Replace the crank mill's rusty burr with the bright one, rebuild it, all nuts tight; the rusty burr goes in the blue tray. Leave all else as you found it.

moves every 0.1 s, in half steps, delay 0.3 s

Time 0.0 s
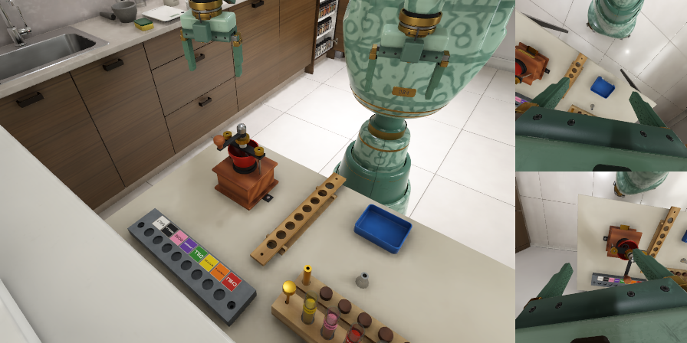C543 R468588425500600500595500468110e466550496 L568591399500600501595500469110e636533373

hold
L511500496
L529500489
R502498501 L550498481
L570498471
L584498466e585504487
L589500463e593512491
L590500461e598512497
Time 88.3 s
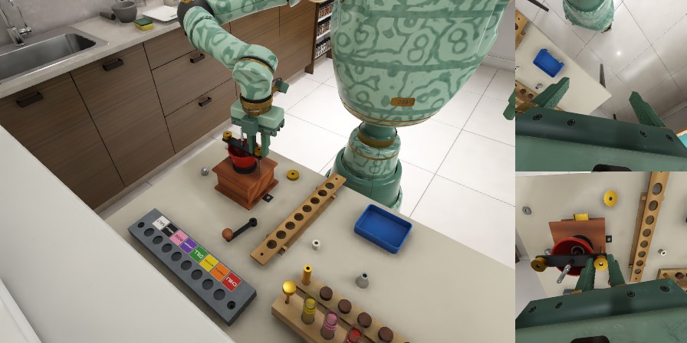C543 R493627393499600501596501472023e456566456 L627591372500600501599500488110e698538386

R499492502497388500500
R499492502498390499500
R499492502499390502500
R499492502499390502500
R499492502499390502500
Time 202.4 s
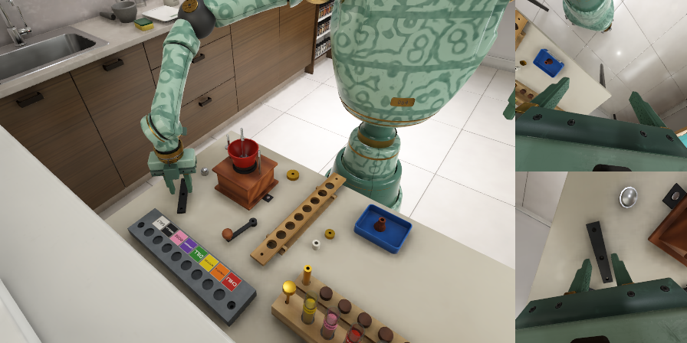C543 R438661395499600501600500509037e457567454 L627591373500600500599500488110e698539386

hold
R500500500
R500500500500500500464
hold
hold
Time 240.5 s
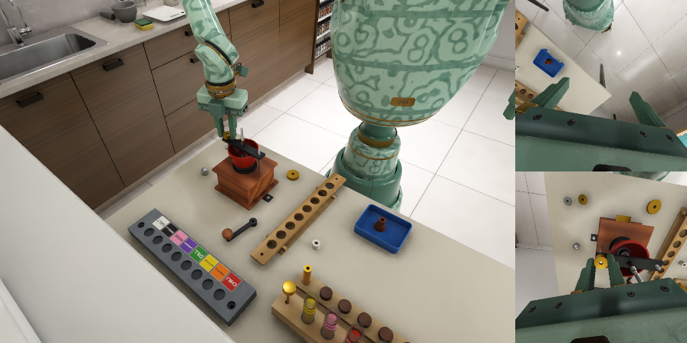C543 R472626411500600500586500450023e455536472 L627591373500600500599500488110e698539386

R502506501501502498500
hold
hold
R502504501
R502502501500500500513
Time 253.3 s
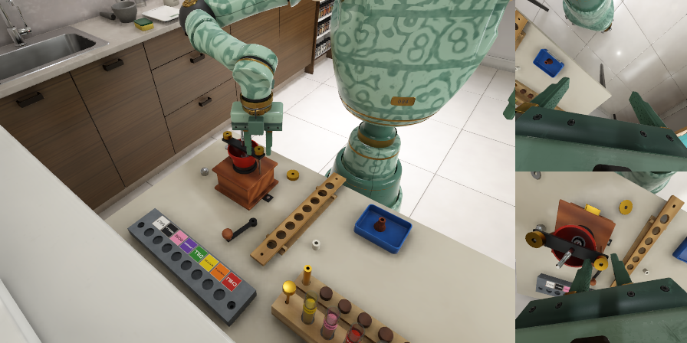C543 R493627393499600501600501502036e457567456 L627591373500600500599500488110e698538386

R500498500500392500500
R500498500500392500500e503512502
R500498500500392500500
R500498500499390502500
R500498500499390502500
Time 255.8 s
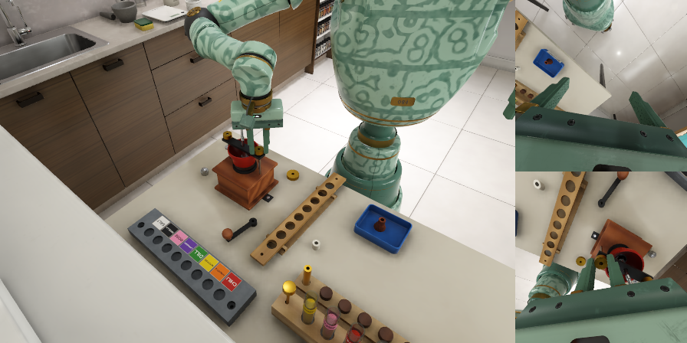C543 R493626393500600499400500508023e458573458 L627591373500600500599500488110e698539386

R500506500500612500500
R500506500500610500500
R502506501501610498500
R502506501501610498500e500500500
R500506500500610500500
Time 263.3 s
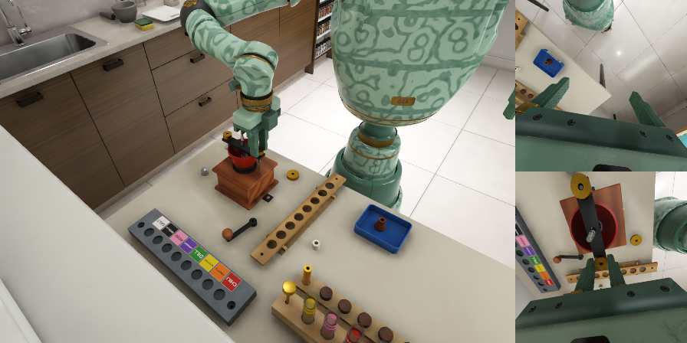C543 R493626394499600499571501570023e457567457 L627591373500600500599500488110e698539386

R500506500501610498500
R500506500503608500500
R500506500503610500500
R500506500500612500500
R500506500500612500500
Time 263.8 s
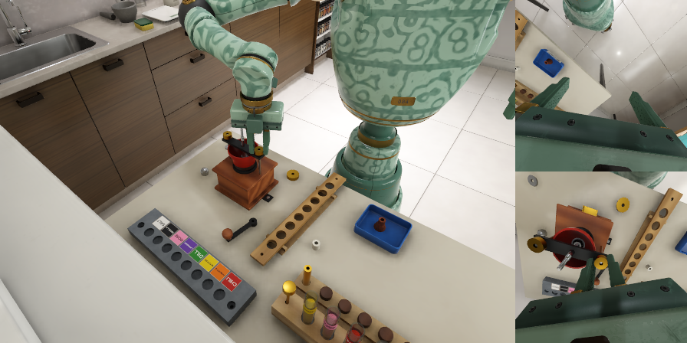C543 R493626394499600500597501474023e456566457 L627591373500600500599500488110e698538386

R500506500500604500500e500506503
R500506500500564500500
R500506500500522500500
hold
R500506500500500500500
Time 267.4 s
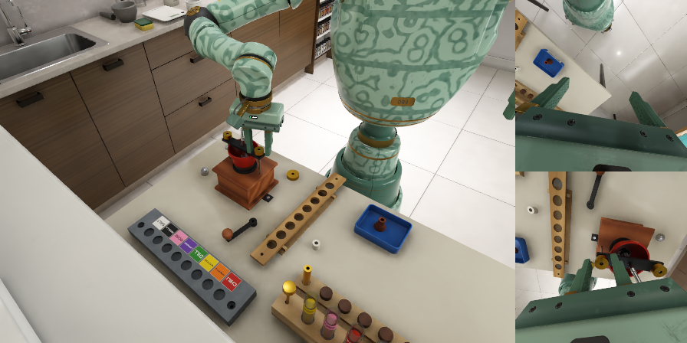C543 R493626393501600500402501519035e458572458 L627591373500600501599500488110e698539386

R502498501500402500465
R500500500500438500500
R500500500
R500500500500498500500
R500500500500508500500
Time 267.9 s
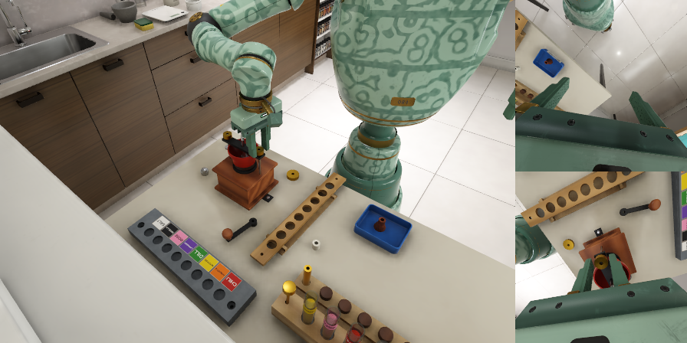C543 R493626394501600500428501430023e460576458 L627591373500600500599500488110e698539386

R500500500500546500500e499498502
R500502500500588500500
R500502500500606500500
R500504500500610500500
R500504500500610500500e497492500
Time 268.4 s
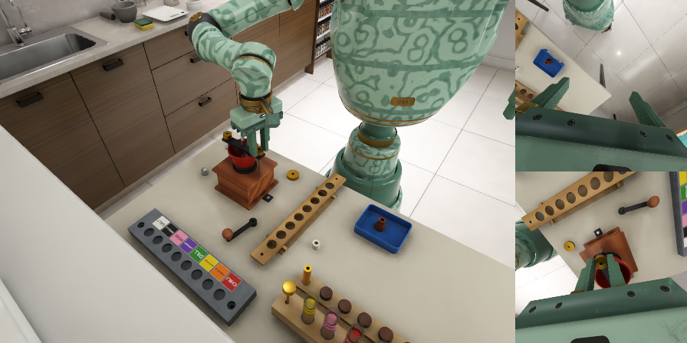C543 R493626394501600500410501457023e459575458 L627591373500600500599500488110e698539386

R500506500500610500500
R500506500501610498500
R500506500501612498500
R500506500500610500500
R500506500500610500500
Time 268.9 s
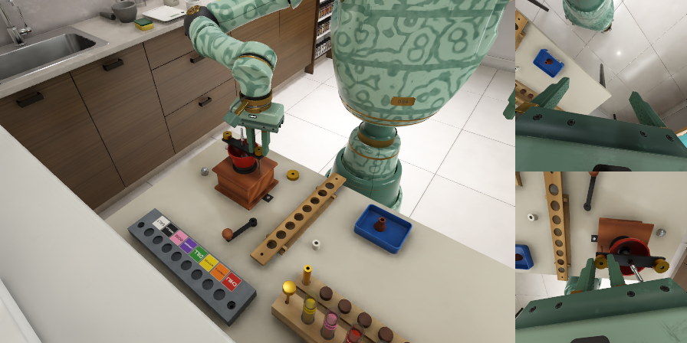C543 R493626394500600499417501556023e458571458 L627591373500600500599500488110e698539386

R500506500501610498500e501502498
R500508500501610498500
R500508500500610500500
R500508500500610500500
R500508500501610498500
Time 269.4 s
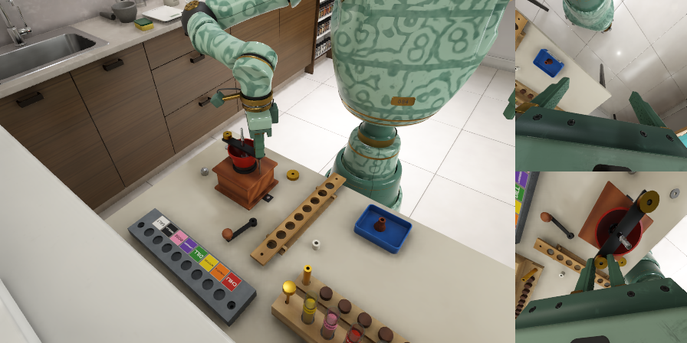C543 R493626394499600499507501600023e457569458 L627591373500600500599500488110e698538386

R500508500501610498500
R500508500500610500500
R500508500500608500500
R500508500501610498500
R500508500501610498500
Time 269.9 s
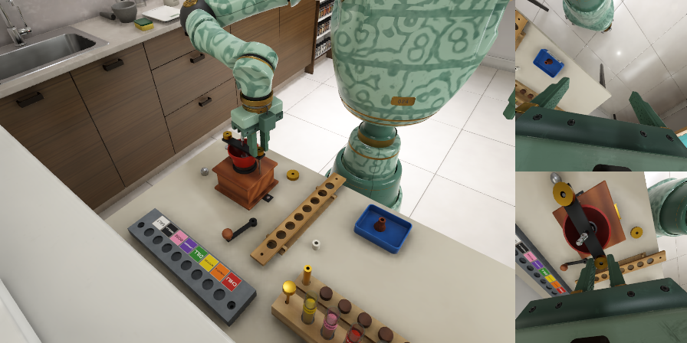C543 R493626394499600500590501545023e457567457 L627591373500600500599500488110e698539386

R500506500501612498500
R500506500500612500500
R500506500500610500500
R502504501501612498500
R502504501501612498500e500502500
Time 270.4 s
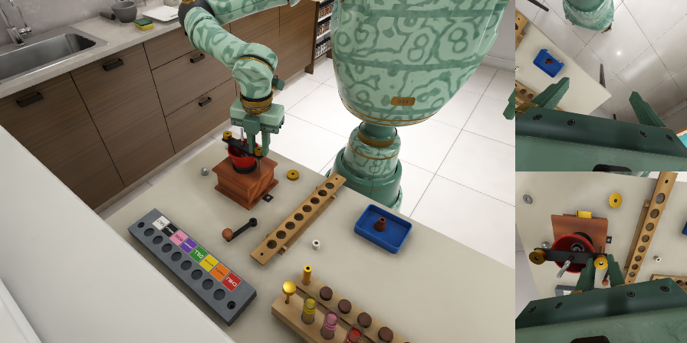C543 R493626393499600500584501446023e456565456 L627591373500600500599500488110e698538386

R502502501500602500500
R502502501500566500500
hold
hold
hold
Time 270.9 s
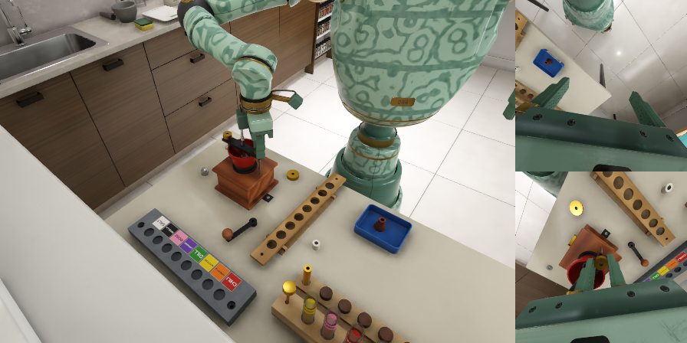C543 R493627394500600500513500401023e456565456 L627591373500600500599500488110e698539386

R499502502500502500513
hold
hold
hold
R502488501
R502470501
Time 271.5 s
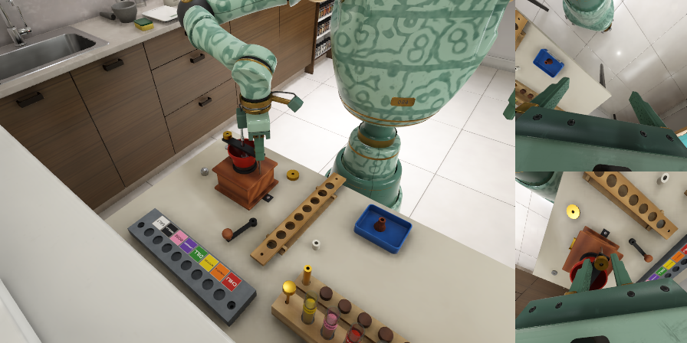C543 R493627394500600500508500400036e456564456 L627591373500600500599500488110e698539386

R500452500
R500442500
R499444502502492501500
R496456505502478501500
R486468512500456500500
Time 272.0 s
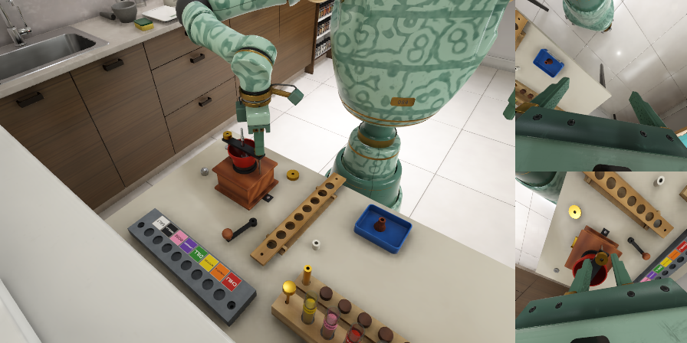C543 R493619394500600500508500400036e455561456 L627591373500600500599500488110e698539386

R473478522501434498500
R467484530500420500500
R463488532500416500500
R462494534500412500500
R459498534500412500500
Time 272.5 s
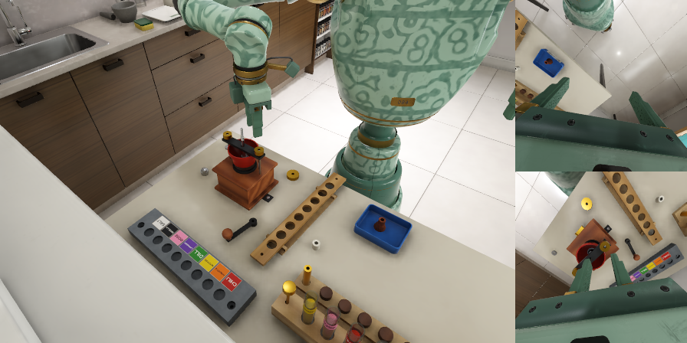C543 R489610397500600501546501411036e454553462 L627591373500600501599500488110e698539386

R459502534500412500500
R460506532500412500500
R465510529500420500500
R470516525500428500500
R479522517500446500500
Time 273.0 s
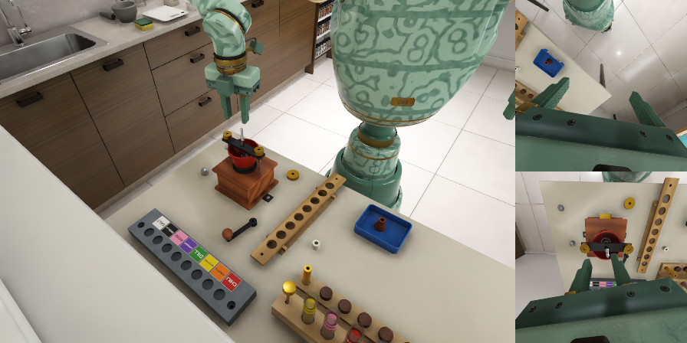C543 R479609405500600501594500465036e455539472 L627591373500600501599500488110e698539386

R488530509499466502500
R495542504499480502500
R499552502
R500548500
R502534501
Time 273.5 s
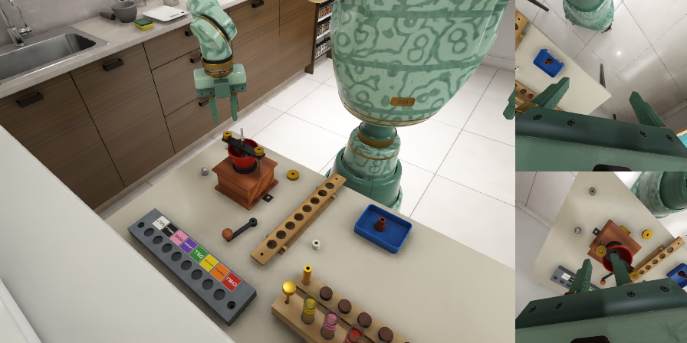C543 R472616411499600500597501523036e456534476 L627591373500600500599500488110e698539386

R502520501
R502510501
R500504500500500500465
hold
hold
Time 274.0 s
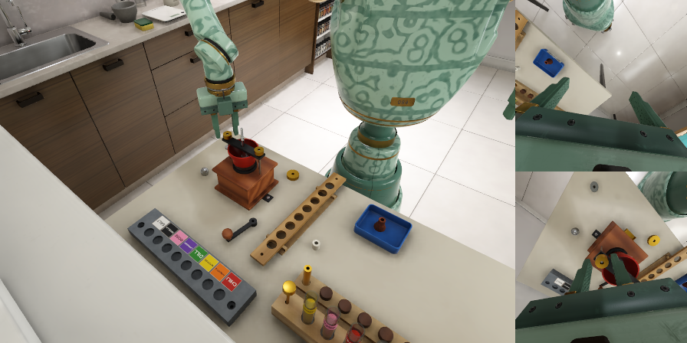C543 R472626411499600500597501525036e455538474 L627591373500600500599500488110e698539386

hold
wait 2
R498502499500546500500
R498506499500594500500
R498506499500612500500
R497506500500614500500
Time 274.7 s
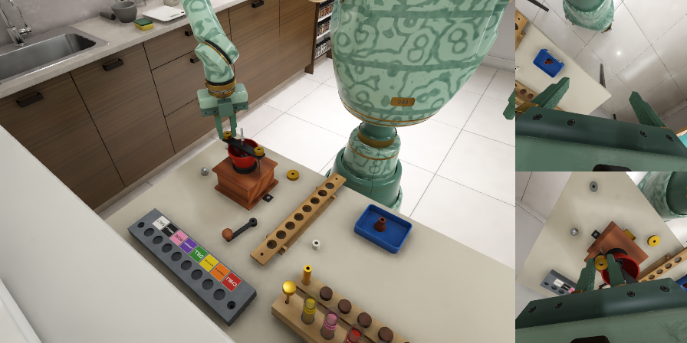C543 R472626411499600500598501521023e455538474 L627591373500600500599500488110e698539386

R499504502500614500500
R499504502501614498500
R499502502501614498500
R500502503502606501500
R500502503502568501500e499508504
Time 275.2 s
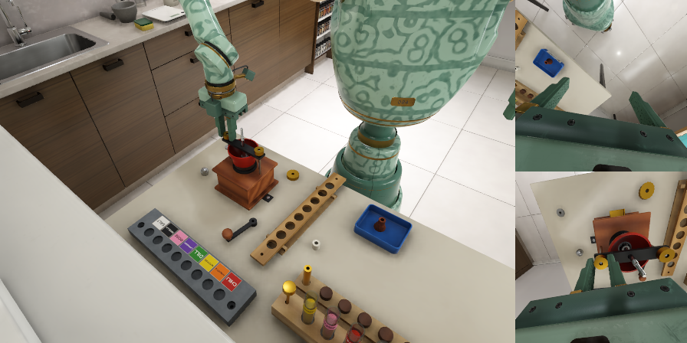C543 R472627411500600500569500428024e455538473 L627591373500600501599500488110e698539386

hold
hold
R500500503500500500500
R500500503500500500513
hold
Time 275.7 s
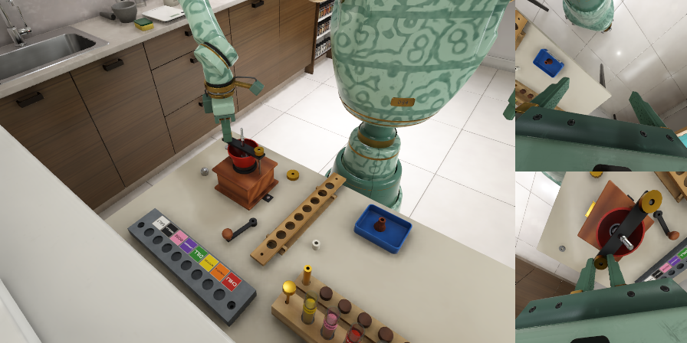C543 R472627411500600501515501401023e455539473 L627591373500600500599500488110e698539386

R500500500
R500500500
R500496500
R502478501
R502458501
R502444501
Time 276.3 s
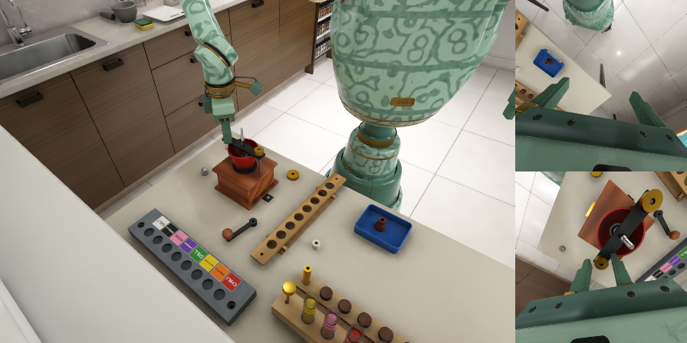C543 R472627411500600501515501401036e455539473 L627591373500600500599500488110e698539386

R503440500500498500500
R511450489500490500500
R522466474501480498500
R541482453501466498500
R557490435500454500500
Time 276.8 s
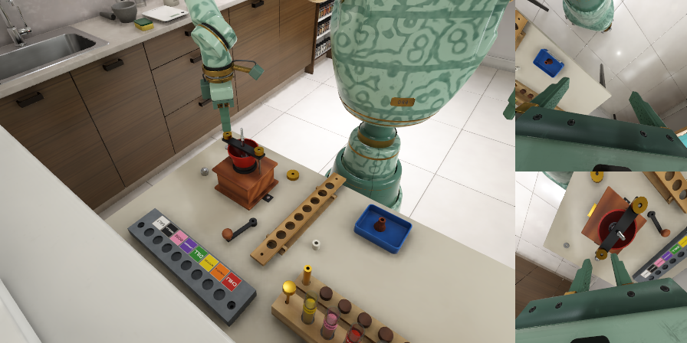C543 R472616411500600500515500401036e456533476 L627591373500600500599500488110e698539386

R566498427500450500500
R570504422500448500500e511624400
R567510423500448500500
R570514422499446502496
R570520422497446500500
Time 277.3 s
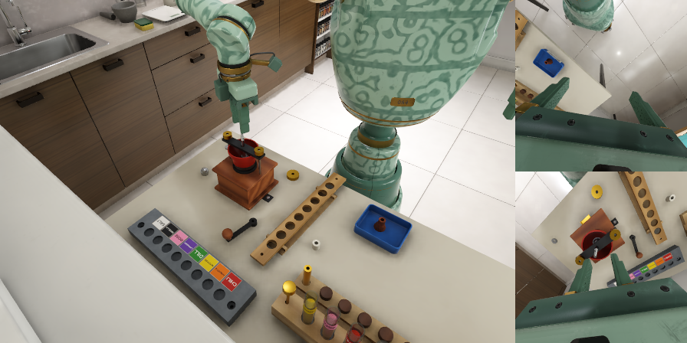C543 R486611395501600501552501414036e455559457 L627591373500600500599500488110e698539386

R569524424498446499500
R566530427500446500500
R563536428498448499500e569556424
R562546429498448499500e574562436
R558556434497448500500e580562448
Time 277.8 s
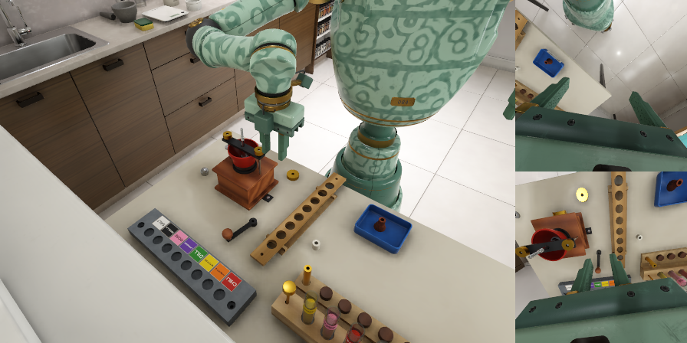C543 R504615375500600501585501447032e464574435 L627591373500600500599500488110e698539386

R551568441497448500500
R543580450497446500500
R530590465497448500500
R519596479497452500500
R506588492497470500500
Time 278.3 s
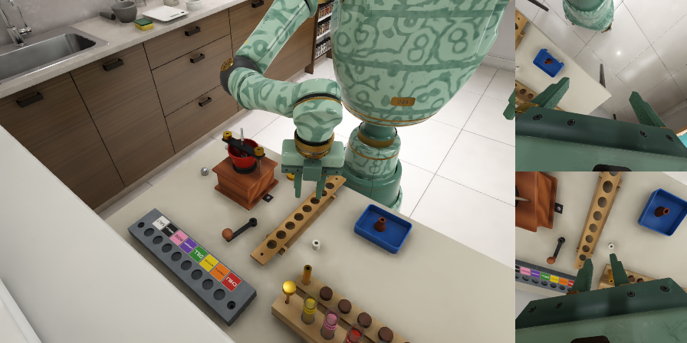C543 R521628356499600501600501495032e485590418 L627591372500600500599500488110e698538386

R498574499497488500500
R496556502
R496536502
R496518502
hold
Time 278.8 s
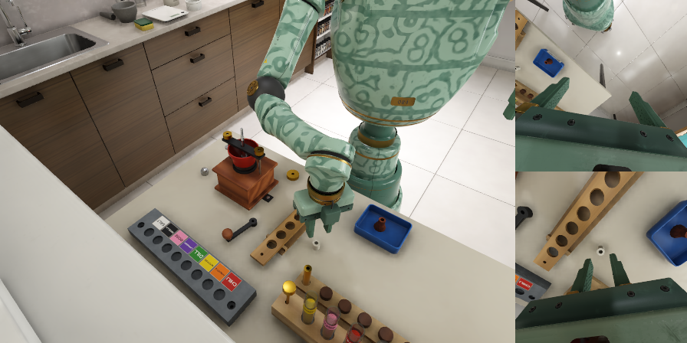C543 R526650351499600501596500529032e499601418 L627591373500600500599500488110e698539386

R499500502
hold
R500504500
R500518500
R501532498
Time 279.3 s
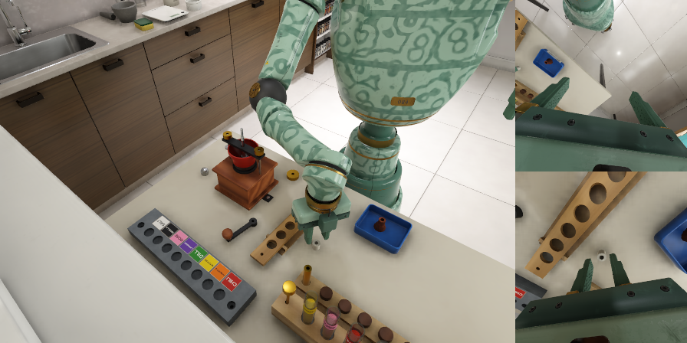C543 R526655351499600500596501529032e499602419 L627591373500600500599500488110e698539386

R500532500
R500526500
R500516500
R499508502
hold
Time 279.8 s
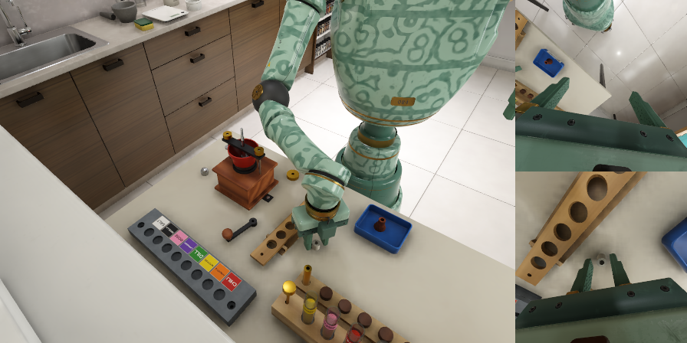C543 R526662351499600501596501529032e501603420 L627591372500600501599500488110e698539386

hold
R500498500500500500469
hold
hold
hold
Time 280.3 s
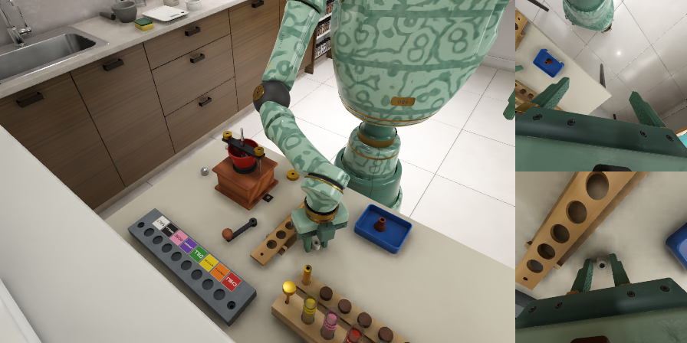C543 R526663351499600500596501529032e502604420 L627591373500600500599500488110e698539386

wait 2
R502478501500498500500
R500452503500496500500
R495422506500488500500
R491404511500482500500
R485396519500478500500e460472497
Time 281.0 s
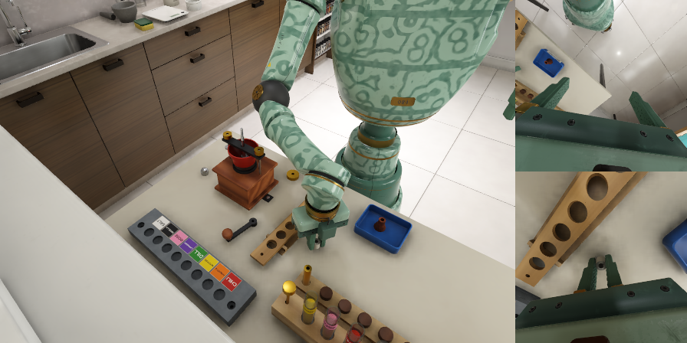C543 R526658351499600500595501530017e500603420 L627591372500600501599500488110e698539386

R477396530503476500500e452464501
R468400541503476500500
R459410550502476501500
R452420559502476501500
R446426567503476500500
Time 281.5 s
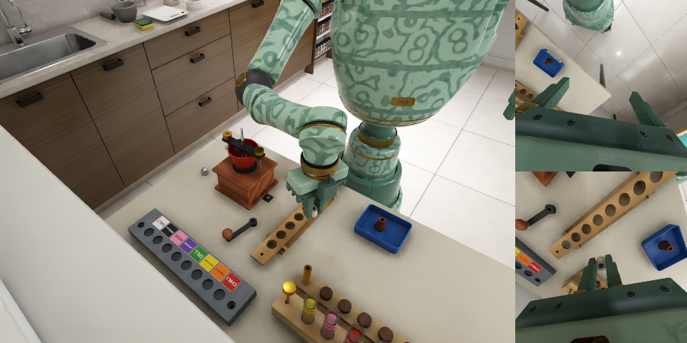C543 R522634356499600499589501547017e491597420 L627591372500600501599500488110e698539386

R440438575503476500500e429452559
R437450578503478500500
R435460581503478500500
R434468583502476501500
R433478584502476501500e458460601
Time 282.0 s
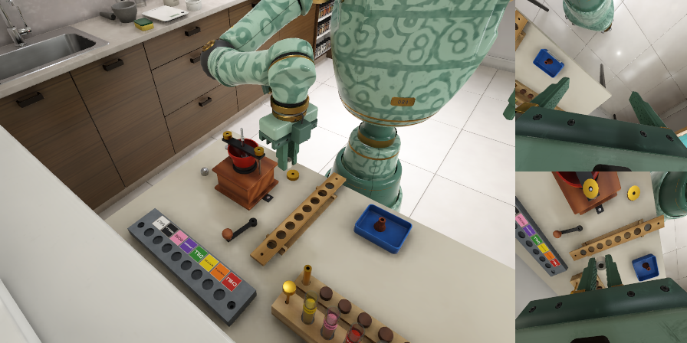C543 R507615373499600499576502565017e471583430 L627591373500600501599500488110e698539386

R433486580502478501500
R442496569502480501500
R455504556502482501500e489472577
R468508538502486501500e500504556
R478512526502492501500e506516535
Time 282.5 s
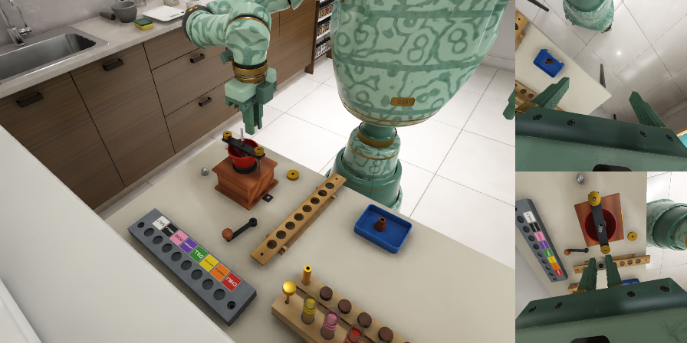C543 R489608394499600499562501579017e458571456 L627591373500600501599500488110e698539386

R487510513500496500500e505512519
hold
hold
hold
R502502501
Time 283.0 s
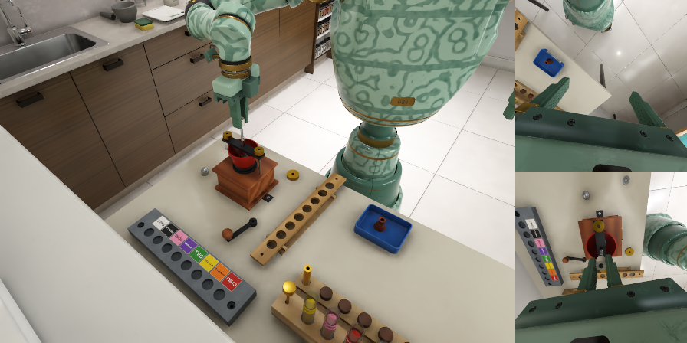C543 R482611402500600499554501584017e457570469 L627591373500600501599500488110e698539386

R502506501
R500514500
R500522500
R500528500
R500528500
R500528500
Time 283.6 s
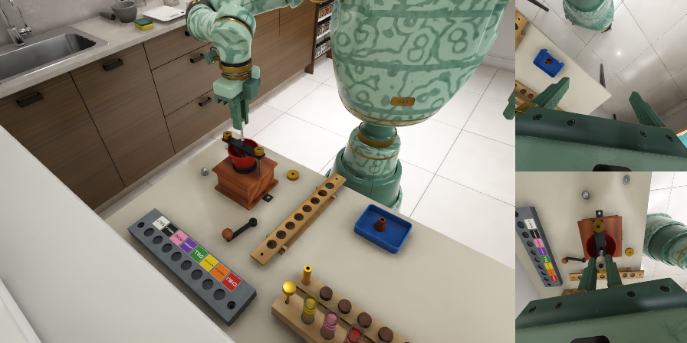C543 R482613402500600500555501584017e458573470 L627591373500600500599500488110e698539386

R500528500e515532504
R499524502e515530504
R499520502
R500512500
hold
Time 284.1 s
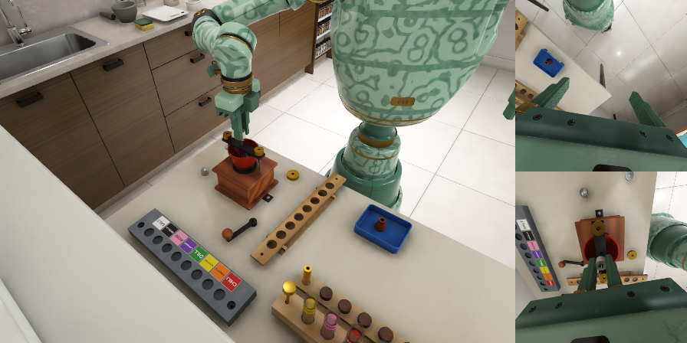C543 R482621402500600500554501584017e462580471 L627591373500600500599500488110e698538386

hold
hold
R500506497
R501506498
R504506498
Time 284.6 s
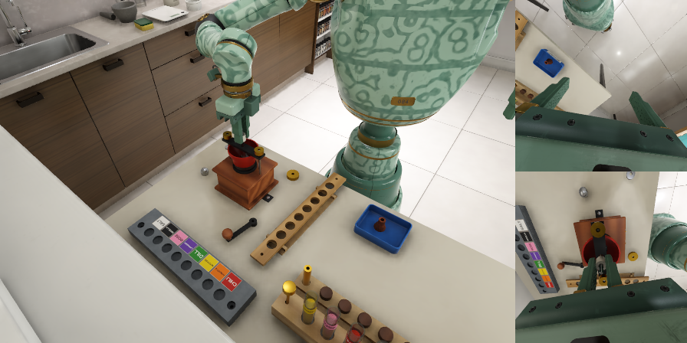C543 R482623402499600500554501584017e462581471 L627591373500600500599500488110e698539386

R504506501
R505506504
R504506505
R499504504
R498500503
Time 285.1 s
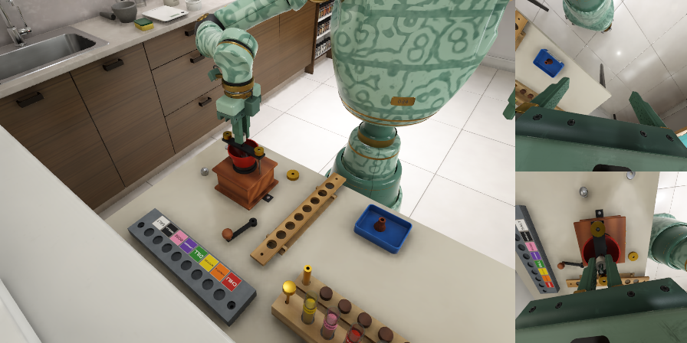C543 R483623402499600500554501584017e462581471 L627591373500600500599500488110e698539386

R496498502
R494498501
R494498498
R495498496
R498498496
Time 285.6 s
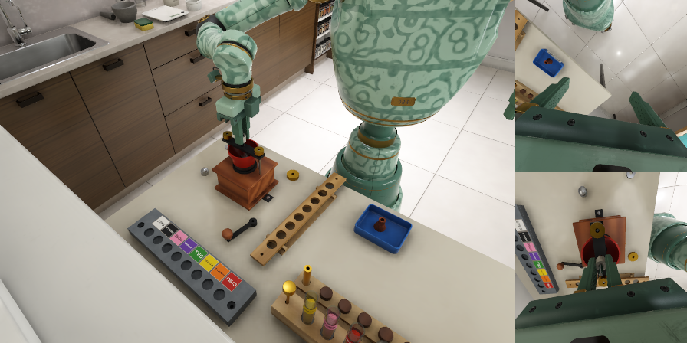C543 R482624403500600499554501584017e462582472 L627591372500600500599500488110e698539386

R498498499
R500498500
R500498503
hold
hold
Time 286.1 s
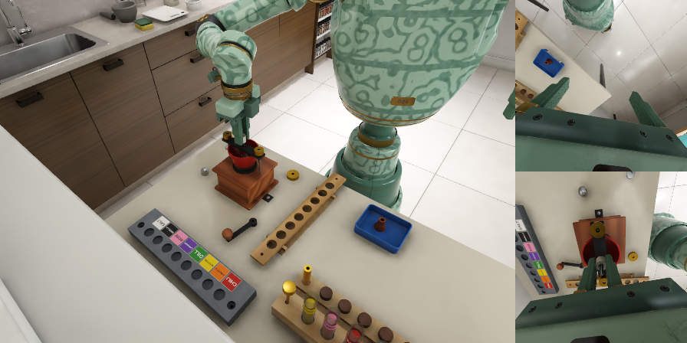C543 R482624402500600500554500584017e462581471 L627591373500600500599500488110e698539386

hold
R500508500
R500516500
R499518502
R499514502e510520503
hold
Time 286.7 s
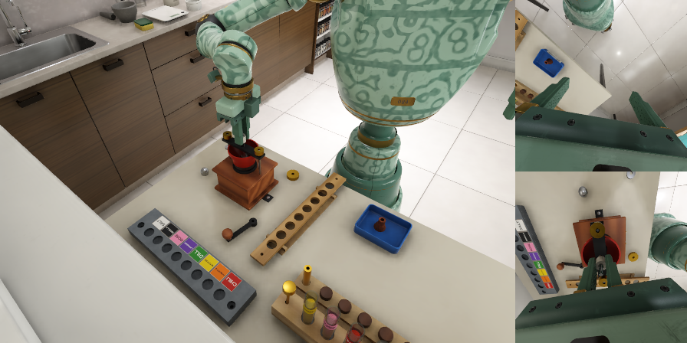C543 R483624402499600500554501584017e462582471 L627591373500600500599500488110e698539386

R499502502
hold
hold
R499500502500500500514
hold
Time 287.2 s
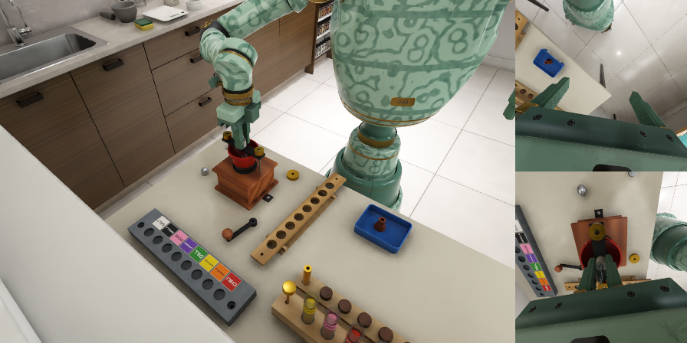C543 R483627402500600500554501584017e464585472 L627591373500600500599500488110e698539386

hold
hold
R503488500
R503470500
R502450501
R502432501e471438488
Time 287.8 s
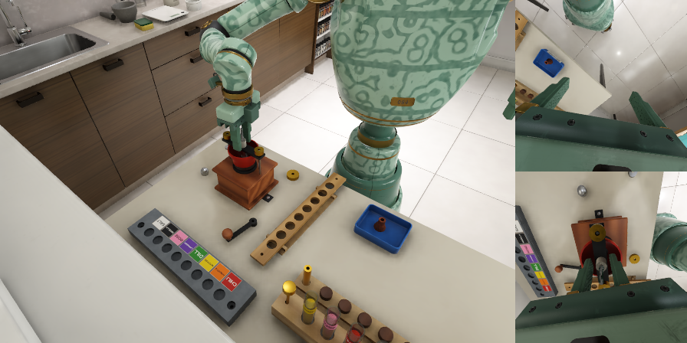C543 R482627403500600500554500584031e464584472 L627591373500600500599500488110e698539386

R506432502e475438486
R515444504502496501500e480444487
R534464508502492501500e486462489
R563488516500486500500e493480482
R581514522501482498500e500510480
